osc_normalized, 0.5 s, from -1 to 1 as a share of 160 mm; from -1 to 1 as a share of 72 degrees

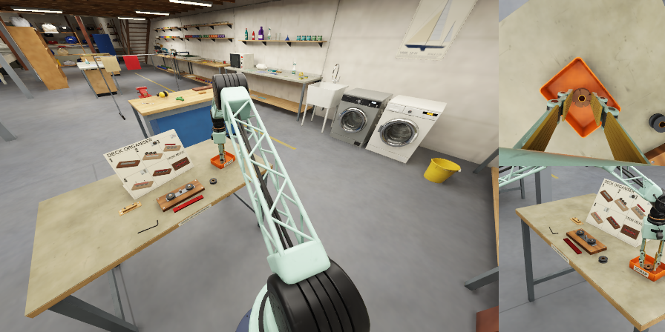R 955 -396 32, -1 0 -100, -77 64 1, 47. Base. Camera 44 152 769, 59 -53 -61, -67 -74 0

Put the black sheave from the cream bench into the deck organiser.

[-0.002, 0.001, 0.016, 0.000, 0.000, 0.000, 0.32, 0.000, 0.000, 0.000]
